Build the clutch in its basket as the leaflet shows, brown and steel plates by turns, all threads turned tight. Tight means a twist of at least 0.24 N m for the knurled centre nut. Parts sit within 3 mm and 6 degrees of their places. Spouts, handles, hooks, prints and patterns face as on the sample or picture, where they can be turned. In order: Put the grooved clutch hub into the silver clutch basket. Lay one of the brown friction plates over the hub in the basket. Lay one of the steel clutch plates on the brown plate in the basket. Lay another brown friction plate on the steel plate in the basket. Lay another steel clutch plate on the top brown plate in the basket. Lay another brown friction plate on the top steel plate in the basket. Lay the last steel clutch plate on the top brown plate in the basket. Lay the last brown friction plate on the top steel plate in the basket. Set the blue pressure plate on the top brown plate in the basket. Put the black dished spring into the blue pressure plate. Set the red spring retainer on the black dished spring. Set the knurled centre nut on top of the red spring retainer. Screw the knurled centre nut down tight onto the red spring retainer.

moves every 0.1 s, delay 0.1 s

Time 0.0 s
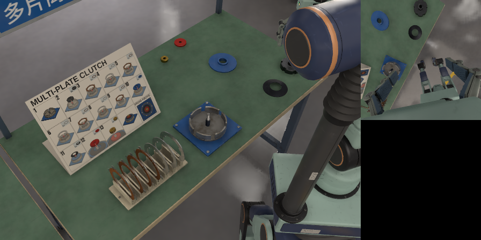C551 R600695488500600501600500492138e607607402

hold
B503503500
B510510500
B519518500
B526525500
B529527500
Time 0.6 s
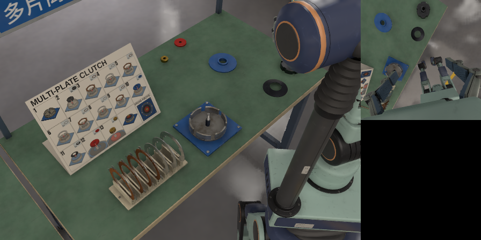C551 R595695494500600501600500492138e603607406

B528526500
B522521500
B514513500
hold
hold
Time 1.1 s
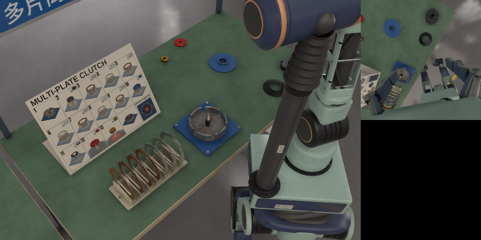C551 R584695507501600501600499492138e592607420

hold
hold
hold
hold
R504507506
R509516513500501500500
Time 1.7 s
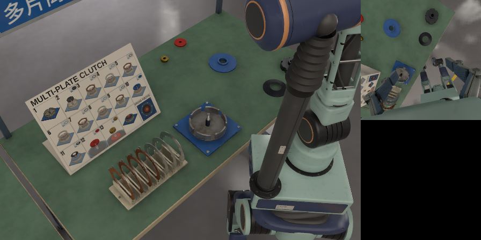C551 R585695506500600501600500492138e592607420

R516527521
R520534527500502500460
R523538530500502500460
R523538530500502500460
R523538531501502500460
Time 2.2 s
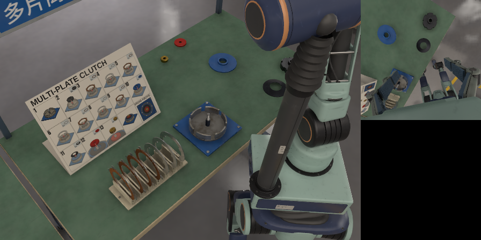C551 R594710518500600500600500490128e590611435

R523539531501502500460
R524540531501502500460
R524540531501502500464
R523539531501502500500
R522539531501502500500
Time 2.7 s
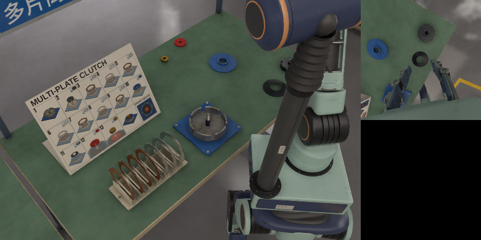C551 R607731534500600500599500487057e591623457

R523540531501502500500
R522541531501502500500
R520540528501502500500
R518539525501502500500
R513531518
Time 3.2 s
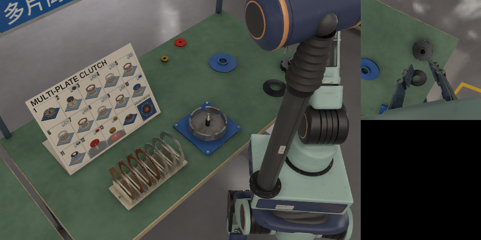C551 R619753550500600499599500483050e597641477

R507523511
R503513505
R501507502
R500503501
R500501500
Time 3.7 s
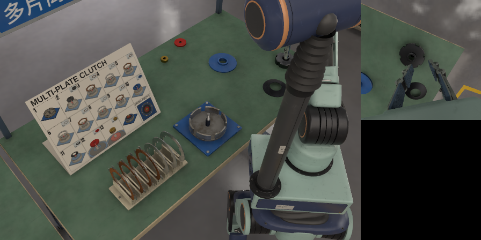C551 R623764556500600500598500482050e601651483

hold
hold
R496496506
R492493514500499500500
R488492521500497500500
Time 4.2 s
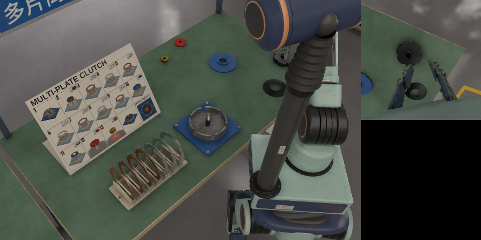C551 R623764557500600500598500482050e600651483

R487494523500497500500
R490500519500498500500
R494506512
R497507505
R499505502
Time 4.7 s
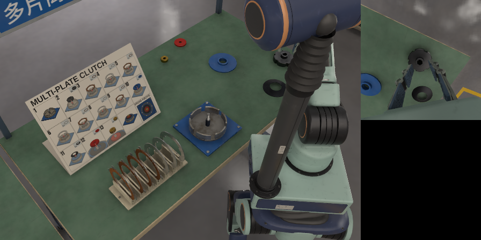C551 R617762566500600500599500486050e599659487

hold
R500501500
R500500500500499500500
hold
hold
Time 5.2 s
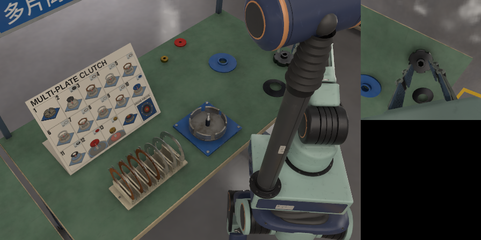C551 R617764567500600500599500486050e599660488

R500506500
R500512499
R500514500
R500512500
R500508500
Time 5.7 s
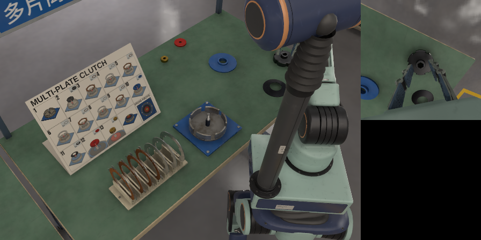C551 R617768567500600500599500487050e599662489

R500505500
hold
hold
R500500500500500500469
hold
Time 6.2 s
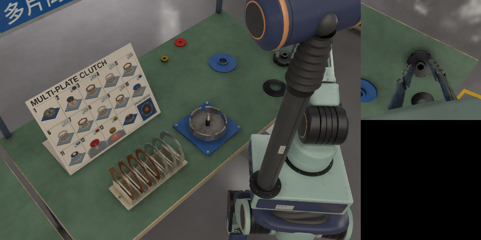C551 R617770567500600500599500487050e599663489

hold
hold
hold
hold
hold
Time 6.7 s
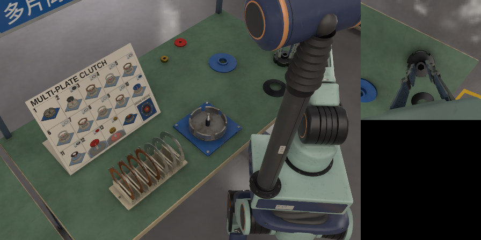C551 R617770567500600500599500487031e599663489

hold
R499492499
R497484496500499500500
R488478488501496500500
R479479477500492500500
R469482468500489500500
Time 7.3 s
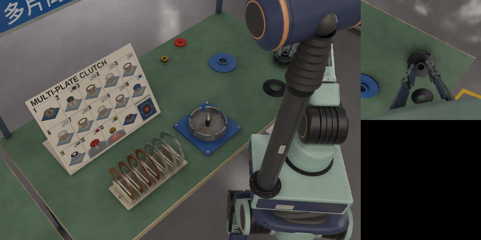C551 R615765565500600500599500489031e598658487

R465484462500487500500e479462476
R463487460499487500500e479465474
R463488459499487500500
R463489459499486500500
R463490459499486500500
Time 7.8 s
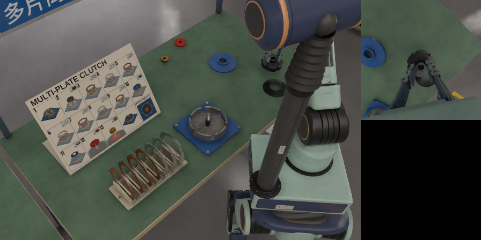C551 R596758545500600501599500512031e588637473

R463490460499486500500
R463490460499486500500
R463490460499486500500
R462490459499486500500
R463490460499487500500
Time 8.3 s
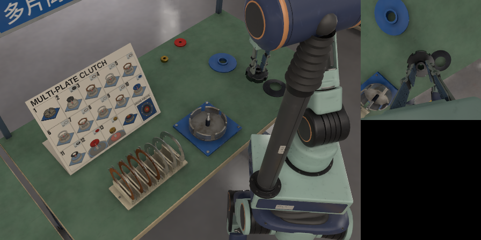C551 R576754524500600501593499538031e581624458

R463490459499487501500
R464490460499486501500
R464490460499486500500
R464490460499487500500
R462491459500486500500
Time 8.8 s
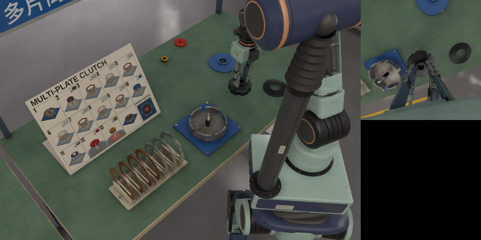C551 R556749502500600500580500560031e578617444

R463491460500486500500
R464492461499487500500
R465494461499487500500
R467496465499488501500
R474499472499491501500
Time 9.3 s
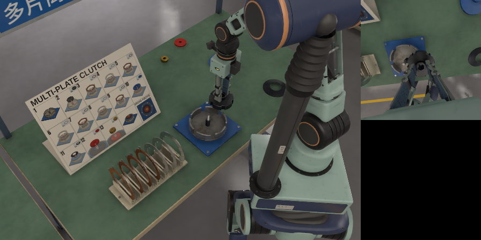C551 R535745481501600501562499578031e575613433

R483502481500493500500
R491504490500496500500
R496504496
hold
hold
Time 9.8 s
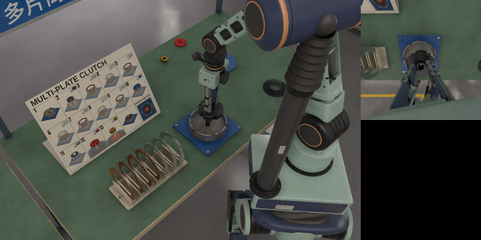C551 R526747471500600500553500585031e572613431

hold
R498506499
R495514498
R496521498
R499523499
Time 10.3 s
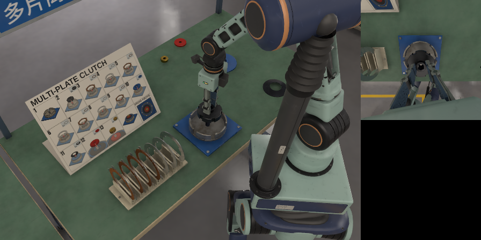C551 R525750471500600500553500585031e569614433

R501521500
R500517500
R500516500
R500516500
R500511500
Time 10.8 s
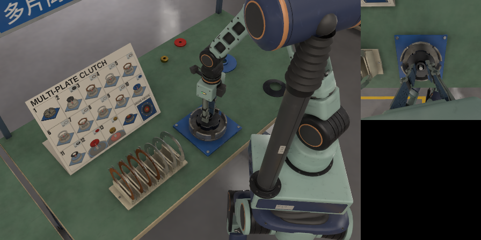C551 R525762471500600500553500585031e563619439

R500507500499500500511
hold
R500500500
hold
hold
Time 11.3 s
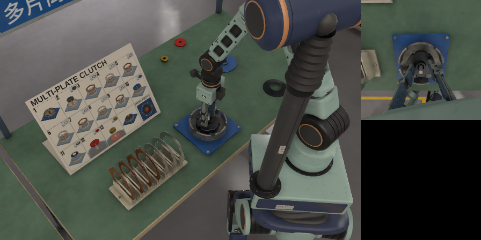C551 R525765471500600499553500585042e561621442

hold
R500490500
R500479500
R499470499500499501500e515486481
R497467498500498502500
R490470493497496505500
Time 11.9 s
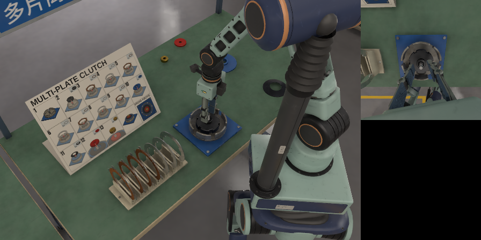C551 R525758471500600499553501585042e565617437

R482476487494493508500
R476481484493490511500
R474482481493488513540
R473484481492488514540
R473485481491489514540
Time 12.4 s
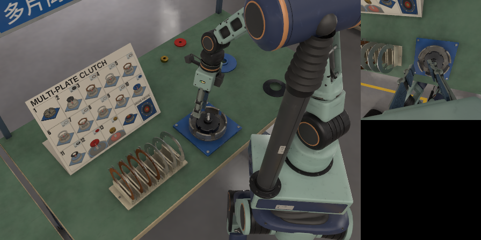C551 R515744464485598490539516591044e574613433

R473488481491489513540
R473489481492488514540
R473491481492488514540
R473493481492489514540
R473496481492489513528
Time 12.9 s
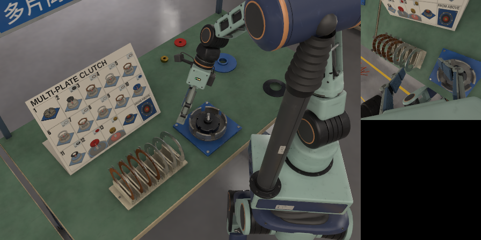C551 R501738454466589470512536593110e577615439

R474498481491489513500
R474500481491489514500
R474501481492489514500
R474504480492489514500
R474506481492489514500
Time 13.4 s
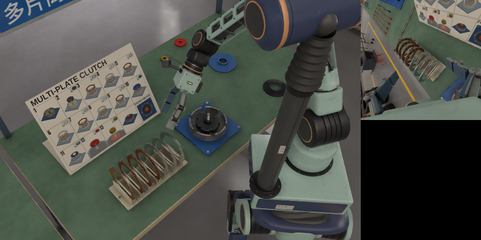C551 R486737443454573449482548586138e575624455

R474508481492489514500
R474508480492489513500e484538531
R475510479493489513500
R478511480493490512500
R483510483494493509500
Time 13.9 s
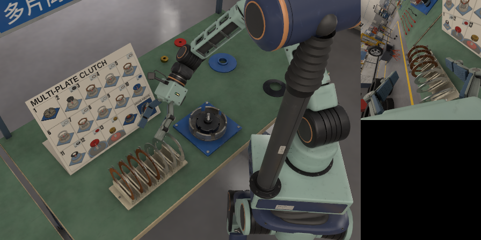C551 R472741432452553430452551571138e568643473

R488509486496496506500
R493507490499498503500
R497505495
R499502498500500501500
hold
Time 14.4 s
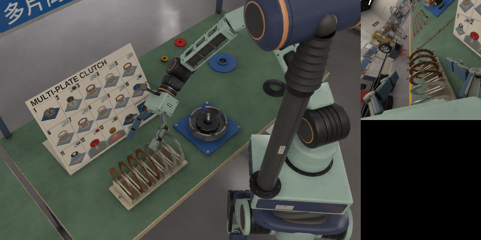C551 R466746426454544423441550564138e562655478

hold
hold
R502508495501500500500
R504516490
R504520488501500500500
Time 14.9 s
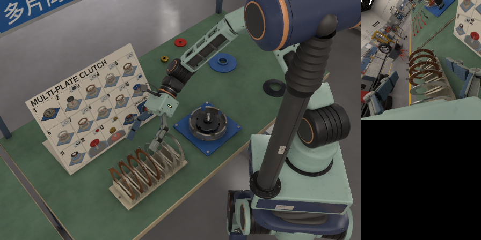C551 R466747425453543423441549564138e562656479

R504518490501500500500
R504512494
R503507497
hold
hold
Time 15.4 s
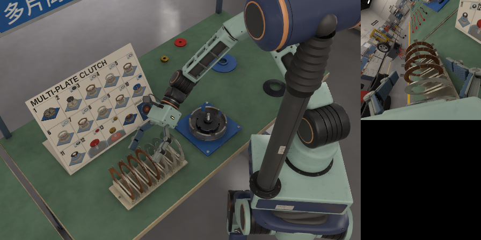C551 R468755421453544423441549564138e562661481

R500500500501500500484
hold
hold
hold
hold
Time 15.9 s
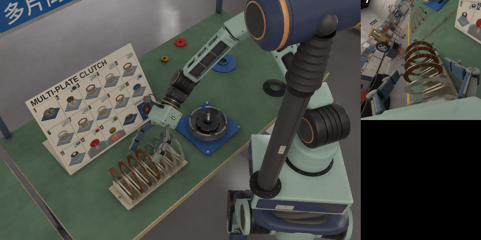C551 R469755421453545424441548565131e562660481

hold
hold
hold
R498501499499497500510
R498499501
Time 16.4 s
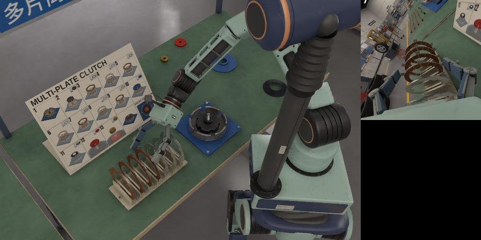C551 R469754421452546425443548567128e563659481

R497496501
R497493502499499501500
R498495502
hold
hold
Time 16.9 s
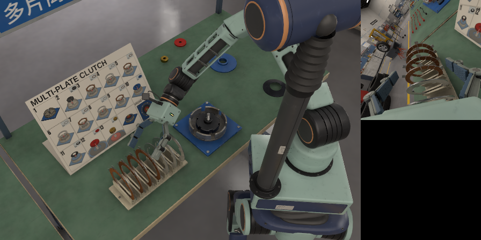C551 R468753422453545424441548565138e562659480

hold
R499504496499500500500
R499507494498500499500
R500507494
R501505497
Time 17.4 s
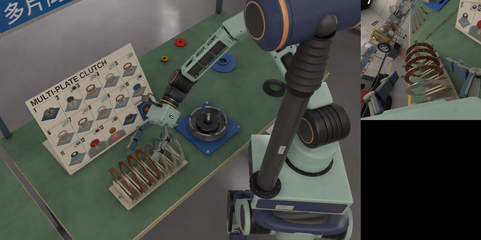C551 R467755420454544423441550564138e561661481

hold
R500501500
R500500500500500500484
hold
hold
